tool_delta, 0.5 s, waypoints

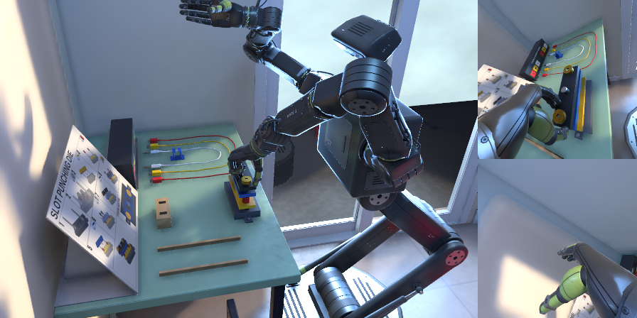R -114 250 1209, -72 -17 -67, -68 -2 73, 96, tips 15 -12 123, 21 106 124, 4 106 125, -13 107 122, -28 104 102. L 25 684 1008, 0 100 0, 75 0 -66, 47, tips 15 -16 124, 24 -78 125, 6 -78 125, -10 -41 66, -21 -39 60. Camera 815, 0 52 85, 100 0 0

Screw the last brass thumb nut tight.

R499500500500500500500 L499500500500501453499t500500500i500499500m500500500r500500499l500500500
